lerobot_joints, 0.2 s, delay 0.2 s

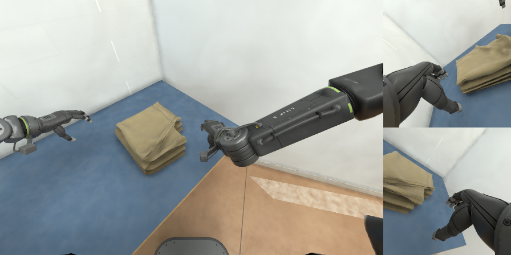R joints 114 32 -131 136 24 -65 116, 450 -55 160, 25 9 -96, 93 26 27, 69, tips 13 -1 105, 18 80 105, 4 80 105, -10 80 102, -23 79 90. L joints 86 97 -97 110 117 -27 -37, 475 396 182, 29 -16 -94, -82 47 -33, 68, tips 13 1 104, 18 -80 105, 3 -79 105, -11 -80 102, -24 -80 90. Torso joints 696. Base. Head 0 49. Camera 131 2 584, 66 0 -75, 0 -100 0
{"right_j1.pos": 113.6, "right_j2.pos": 31.6, "right_j3.pos": -131.0, "right_j4.pos": 136.4, "right_j5.pos": 23.8, "right_j6.pos": -65.0, "right_j7.pos": 115.8, "right_grip.pos": 85, "right_thumb_x.pos": 12.5, "right_thumb_y.pos": -1.5, "right_thumb_z.pos": 104.6, "right_index_x.pos": 17.7, "right_index_y.pos": 79.9, "right_index_z.pos": 105.3, "right_middle_x.pos": 3.5, "right_middle_y.pos": 79.7, "right_middle_z.pos": 105.4, "right_ring_x.pos": -10.3, "right_ring_y.pos": 80.5, "right_ring_z.pos": 102.2, "right_little_x.pos": -22.8, "right_little_y.pos": 78.5, "right_little_z.pos": 90.4, "left_j1.pos": 85.8, "left_j2.pos": 96.5, "left_j3.pos": -97.0, "left_j4.pos": 109.8, "left_j5.pos": 116.8, "left_j6.pos": -27.1, "left_j7.pos": -36.6, "left_grip.pos": 84, "left_thumb_x.pos": 12.9, "left_thumb_y.pos": 0.9, "left_thumb_z.pos": 104.3, "left_index_x.pos": 17.9, "left_index_y.pos": -79.6, "left_index_z.pos": 105.0, "left_middle_x.pos": 3.4, "left_middle_y.pos": -79.3, "left_middle_z.pos": 105.1, "left_ring_x.pos": -10.6, "left_ring_y.pos": -79.9, "left_ring_z.pos": 102.0, "left_little_x.pos": -23.5, "left_little_y.pos": -79.6, "left_little_z.pos": 90.0, "t1.pos": 696.3, "forward.pos": 0.0, "left.pos": 0.0, "turn_left.pos": 0.0, "pan.pos": -0.1, "tilt.pos": 48.6}

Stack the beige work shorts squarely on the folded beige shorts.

{"right_j1.pos": 111.8, "right_j2.pos": 45.2, "right_j3.pos": -130.6, "right_j4.pos": 137.7, "right_j5.pos": 21.2, "right_j6.pos": -59.3, "right_j7.pos": 103.1, "right_grip.pos": 85, "right_thumb_x.pos": 12.6, "right_thumb_y.pos": -1.3, "right_thumb_z.pos": 104.6, "right_index_x.pos": 17.9, "right_index_y.pos": 80.2, "right_index_z.pos": 105.4, "right_middle_x.pos": 3.6, "right_middle_y.pos": 79.8, "right_middle_z.pos": 105.4, "right_ring_x.pos": -10.3, "right_ring_y.pos": 80.5, "right_ring_z.pos": 102.2, "right_little_x.pos": -23.3, "right_little_y.pos": 80.9, "right_little_z.pos": 89.3, "left_j1.pos": 86.0, "left_j2.pos": 100.4, "left_j3.pos": -97.6, "left_j4.pos": 111.6, "left_j5.pos": 118.7, "left_j6.pos": -26.8, "left_j7.pos": -38.8, "left_grip.pos": 85, "left_thumb_x.pos": 13.0, "left_thumb_y.pos": 1.5, "left_thumb_z.pos": 104.4, "left_index_x.pos": 17.8, "left_index_y.pos": -79.6, "left_index_z.pos": 105.0, "left_middle_x.pos": 3.5, "left_middle_y.pos": -79.5, "left_middle_z.pos": 104.6, "left_ring_x.pos": -10.9, "left_ring_y.pos": -80.5, "left_ring_z.pos": 101.9, "left_little_x.pos": -23.3, "left_little_y.pos": -80.1, "left_little_z.pos": 90.1, "t1.pos": 695.7, "forward.pos": 0.0, "left.pos": 0.0, "turn_left.pos": 0.0, "pan.pos": -0.1, "tilt.pos": 48.6}
